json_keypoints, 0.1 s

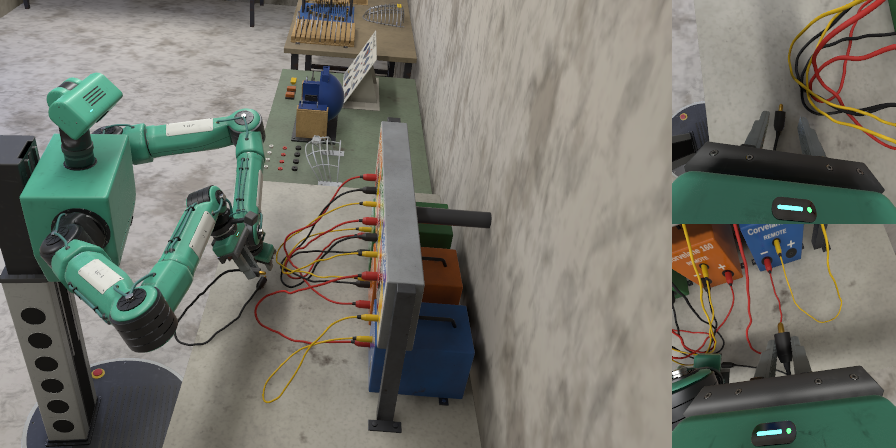R 482 -241 264, 49 -12 -87, -24 -97 0, 21. L 508 -1 90, 22 45 -87, 90 -43 1, 43. Base. Camera 498 -1482 1287, 12 81 -58, 99 -10 7
{"right": {"points": [423.4, -226.2, 368.2, 486.9, -220.4, 264.4, 476.8, -260.7, 264.3]}, "left": {"points": [481.2, -54.6, 194.4, 536.0, -14.6, 90.6, 479.6, 12.7, 90.3]}, "base": [0.0, 0.0, 0.000]}

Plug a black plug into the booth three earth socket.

{"right": {"points": [423.6, -226.3, 368.2, 484.4, -231.1, 264.4, 479.5, -250.5, 264.4]}, "left": {"points": [481.5, -54.1, 188.3, 536.1, -13.9, 84.5, 479.6, 13.2, 84.2]}, "base": [-0.1, 0.2, 0.000]}
